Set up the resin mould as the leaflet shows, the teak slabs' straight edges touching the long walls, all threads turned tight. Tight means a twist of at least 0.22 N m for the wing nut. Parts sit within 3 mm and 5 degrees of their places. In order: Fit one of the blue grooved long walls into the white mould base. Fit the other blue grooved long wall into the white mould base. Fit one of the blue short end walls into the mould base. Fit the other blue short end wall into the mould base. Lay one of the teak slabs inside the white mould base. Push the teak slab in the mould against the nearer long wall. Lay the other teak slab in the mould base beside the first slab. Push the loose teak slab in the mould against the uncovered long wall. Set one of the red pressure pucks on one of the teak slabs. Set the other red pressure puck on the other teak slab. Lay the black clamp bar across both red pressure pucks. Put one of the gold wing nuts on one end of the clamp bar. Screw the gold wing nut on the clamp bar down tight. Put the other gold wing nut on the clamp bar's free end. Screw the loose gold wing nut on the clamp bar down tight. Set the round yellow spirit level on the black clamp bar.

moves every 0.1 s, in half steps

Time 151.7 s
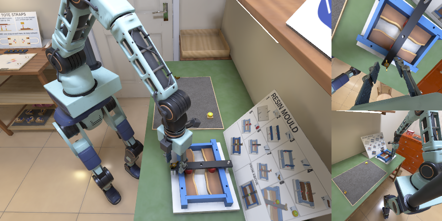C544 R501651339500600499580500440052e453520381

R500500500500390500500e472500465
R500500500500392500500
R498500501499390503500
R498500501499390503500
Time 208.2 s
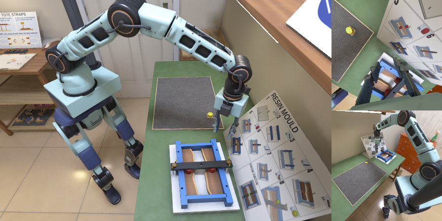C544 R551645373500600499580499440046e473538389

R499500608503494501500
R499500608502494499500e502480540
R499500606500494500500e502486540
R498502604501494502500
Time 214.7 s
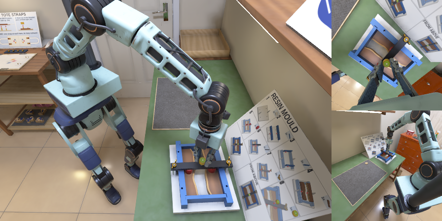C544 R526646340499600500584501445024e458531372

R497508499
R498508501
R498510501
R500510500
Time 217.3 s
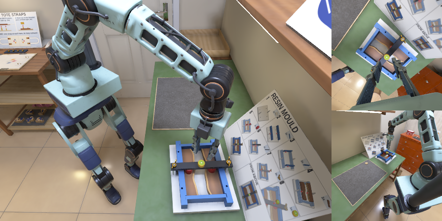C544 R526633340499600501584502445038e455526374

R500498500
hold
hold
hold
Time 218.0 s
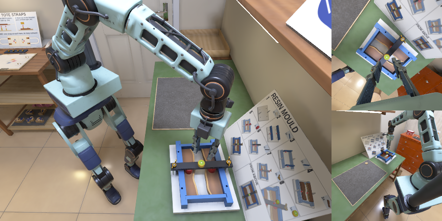C544 R526633340499600501584502445038e455526374

done
